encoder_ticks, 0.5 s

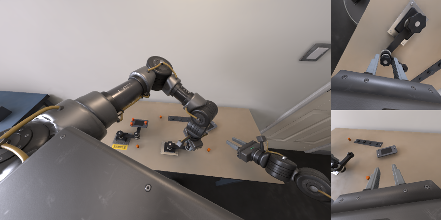R joints 44 59 -80 116 -12 -18 -118, 498 -198 111, 53 62 -57, 77 -64 1, 34. L joints 85 -1 -111 105 -70 -10 151, 387 8 87, -1 0 -100, 70 71 -1, 37. Torso joints 811. Head 25 52. Camera 119 32 701, 56 27 -78, 43 -90 0
2552,2720,1143,3372,1909,1842,700,34,3015,2031,782,3242,1247,1937,3764,37,811,2335,2634

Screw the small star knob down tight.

2553,2720,1143,3373,1908,1841,701,34,3024,2027,771,3241,1261,1944,3698,22,811,2335,2634
